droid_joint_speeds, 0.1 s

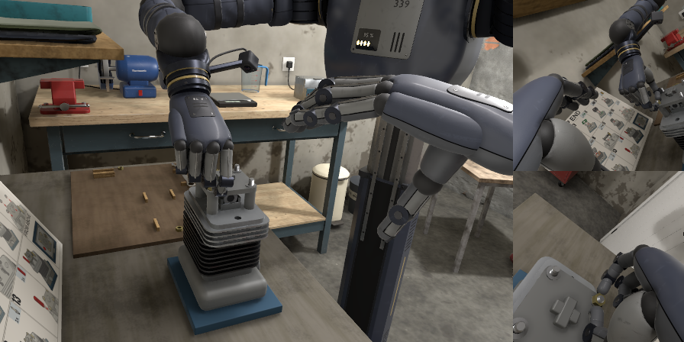R joints 79 33 -90 94 84 -48 -6, 545 -28 1053, -1 0 -100, 41 91 -1, 6, tips 18 33 106, 19 63 108, 7 44 64, -10 40 58, -22 40 52. L joints 52 36 -27 64 120 -87 -74, 594 196 1166, 3 -65 -76, -4 76 -65, 96, tips 15 12 123, 21 -106 124, 4 -107 125, -13 -107 121, -28 -103 103. Torso joints 835. Base. Camera 895 335 1286, -72 -58 -36, -65 76 7

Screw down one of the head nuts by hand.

[-0.19, -0.30, 0.37, -0.75, 1.10, -0.73, -2.32, 0.94, 0.000, 0.000, 0.000, 0.000, 0.000, 0.000, 0.000, 0.000, 0.000, 0.000, 0.000, 0.000, 0.000, 0.000, 0.000, 0.00, 0.00, 0.00, 0.00, 0.00, 0.00, 0.00, 0.00, 0.000, 0.000, 0.000, 0.000, 0.000, 0.000, 0.000, 0.000, 0.000, 0.000, 0.000, 0.000, 0.000, 0.000, 0.000, 0.000, 0.000, 0.000, 0.00]
